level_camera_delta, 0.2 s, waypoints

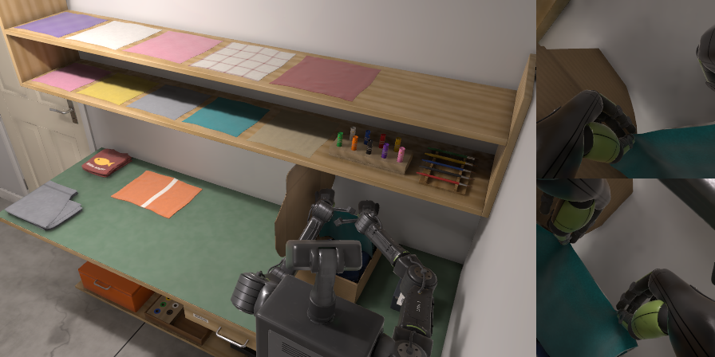R 385 1168 1378, 24 87 43, 9 -46 88, 0, tips 17 47 121, 22 58 125, 4 57 124, -13 54 121, -28 56 109. L 255 1164 1451, 17 86 48, -9 50 -86, 0, tips 15 -43 122, 22 -56 126, 3 -54 125, -12 -50 122, -27 -52 110. Base. Camera 1384, 0 58 82, 100 0 0

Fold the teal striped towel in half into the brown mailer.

R490548481500500500500t500510495i499490496m500499499r500501500l500501500 L490548481500501500500t502486494i498512495m501503499r500499500l500500500 B499500500
